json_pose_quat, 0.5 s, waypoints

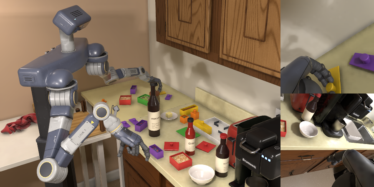R 379 -254 200, 0 0 -100, 100 0 0, 96, tips 15 -12 123, 23 106 124, 6 106 125, -10 40 66, -22 39 60. L 289 841 28, 11 14 -98, -62 -76 -18, 15, tips 15 -32 125, 24 -62 126, 6 -62 125, -10 -40 66, -22 -39 59. Base. Camera 691 -1376 971, -21 90 -39, 98 21 -5
{"right": {"position": [0.379, -0.254, 0.200], "rotation": [0.001, -0.707, -0.707, 0.000], "gripper": 0.096, "thumb": [0.015, -0.012, 0.123], "index": [0.023, 0.106, 0.124], "middle": [0.006, 0.106, 0.125], "ring": [-0.010, 0.040, 0.066], "little": [-0.022, 0.039, 0.060]}, "left": {"position": [0.289, 0.841, 0.028], "rotation": [0.084, -0.938, 0.334, -0.031], "gripper": 0.015, "thumb": [0.015, -0.032, 0.125], "index": [0.024, -0.062, 0.126], "middle": [0.006, -0.062, 0.125], "ring": [-0.010, -0.040, 0.066], "little": [-0.022, -0.039, 0.059]}, "base": [0.000, 0.000, 0.000]}

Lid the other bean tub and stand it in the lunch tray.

{"right": {"rotation": [0.002, -0.707, -0.707, 0.000], "little": [-0.021, 0.039, 0.060]}, "left": {"position": [0.289, 0.843, 0.040], "rotation": [0.084, -0.937, 0.338, -0.031], "gripper": 0.000, "thumb": [0.016, -0.043, 0.122], "index": [0.023, -0.057, 0.123], "middle": [0.006, -0.057, 0.123], "ring": [-0.010, -0.040, 0.061], "little": [-0.020, -0.040, 0.056]}, "base": [0.000, 0.000, -0.001]}
